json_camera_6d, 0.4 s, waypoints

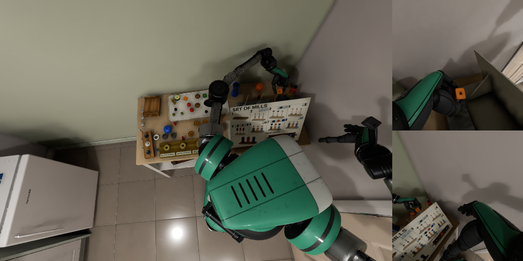R 488 12 628, -25 -10 96, 91 -37 19, 96, tips 15 -12 123, 21 106 124, 4 106 125, -13 107 122, -28 104 102. L 458 -218 994, 4 86 50, -100 3 3, 9, tips 16 -30 124, 16 -64 125, 6 -43 68, -10 -41 61, -21 -40 55. Base. Camera 1070, -9 -36 -93
{"right": {"position": [0.488, 0.012, 0.628], "rotation": [-0.339, -0.923, -0.181, 0.908, -0.372, 0.193], "gripper": 0.096, "thumb": [0.015, -0.012, 0.123], "index": [0.021, 0.106, 0.124], "middle": [0.004, 0.106, 0.125], "ring": [-0.013, 0.107, 0.122], "little": [-0.028, 0.104, 0.102]}, "left": {"position": [0.458, -0.218, 0.994], "rotation": [-0.007, 0.504, -0.864, -0.999, 0.035, 0.028], "gripper": 0.009, "thumb": [0.016, -0.030, 0.124], "index": [0.016, -0.064, 0.125], "middle": [0.006, -0.043, 0.068], "ring": [-0.010, -0.041, 0.061], "little": [-0.021, -0.040, 0.055]}, "base": [0.000, 0.000, 0.000]}

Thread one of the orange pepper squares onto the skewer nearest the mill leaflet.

{"right": {"position": [0.488, 0.012, 0.628], "rotation": [-0.338, -0.924, -0.178, 0.908, -0.369, 0.196], "gripper": 0.096, "thumb": [0.015, -0.012, 0.123], "index": [0.021, 0.106, 0.124], "middle": [0.004, 0.106, 0.125], "ring": [-0.013, 0.107, 0.122], "little": [-0.028, 0.104, 0.102]}, "left": {"position": [0.457, -0.218, 0.993], "rotation": [-0.007, 0.504, -0.864, -0.999, 0.035, 0.029], "gripper": 0.023, "thumb": [0.015, -0.020, 0.124], "index": [0.015, -0.074, 0.125], "middle": [0.006, -0.043, 0.071], "ring": [-0.010, -0.040, 0.066], "little": [-0.021, -0.040, 0.058]}, "base": [0.000, 0.000, 0.000]}
